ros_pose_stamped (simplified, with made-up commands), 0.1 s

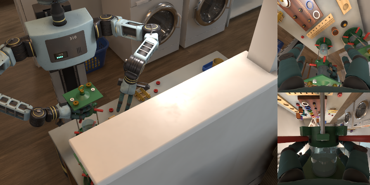R 414 -30 259, -17 95 -28, -99 -17 1, 70, tips 19 -42 131, 19 43 131, -19 39 131, -19 -39 131. L 507 139 303, -13 -22 -97, 87 -50 0, 104, tips 18 60 131, 19 -60 131, -19 -60 131, -19 60 131. Base. Camera 1428 -197 1343, -64 29 -71, 42 91 -2
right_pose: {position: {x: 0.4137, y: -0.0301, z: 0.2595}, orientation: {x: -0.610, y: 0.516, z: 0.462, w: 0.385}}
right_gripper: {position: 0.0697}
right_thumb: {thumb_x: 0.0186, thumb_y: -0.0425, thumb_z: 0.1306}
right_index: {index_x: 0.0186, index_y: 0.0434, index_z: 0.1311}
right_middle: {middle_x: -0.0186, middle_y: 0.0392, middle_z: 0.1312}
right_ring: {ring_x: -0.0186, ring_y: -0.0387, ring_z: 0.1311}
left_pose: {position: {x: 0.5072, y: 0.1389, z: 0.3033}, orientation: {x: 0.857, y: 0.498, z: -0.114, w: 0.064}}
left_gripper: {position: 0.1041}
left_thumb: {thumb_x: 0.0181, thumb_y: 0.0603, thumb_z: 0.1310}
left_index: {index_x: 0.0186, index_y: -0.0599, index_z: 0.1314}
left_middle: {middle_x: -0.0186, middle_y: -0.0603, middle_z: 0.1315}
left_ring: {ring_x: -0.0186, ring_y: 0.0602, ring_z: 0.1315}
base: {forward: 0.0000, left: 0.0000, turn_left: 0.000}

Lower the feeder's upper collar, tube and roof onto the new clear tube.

right_pose: {position: {x: 0.4137, y: -0.0311, z: 0.2473}, orientation: {x: -0.609, y: 0.516, z: 0.462, w: 0.385}}
right_gripper: {position: 0.0547}
right_thumb: {thumb_x: 0.0176, thumb_y: -0.0293, thumb_z: 0.1299}
right_index: {index_x: 0.0216, index_y: 0.0226, index_z: 0.1300}
right_middle: {middle_x: -0.0156, middle_y: 0.0212, middle_z: 0.1284}
right_ring: {ring_x: -0.0156, ring_y: -0.0217, ring_z: 0.1286}
left_pose: {position: {x: 0.5070, y: 0.1390, z: 0.3034}, orientation: {x: 0.857, y: 0.498, z: -0.114, w: 0.064}}
left_gripper: {position: 0.1042}
left_thumb: {thumb_x: 0.0181, thumb_y: 0.0604, thumb_z: 0.1310}
left_index: {index_x: 0.0186, index_y: -0.0601, index_z: 0.1314}
base: {forward: 0.0000, left: 0.0001, turn_left: 0.000}
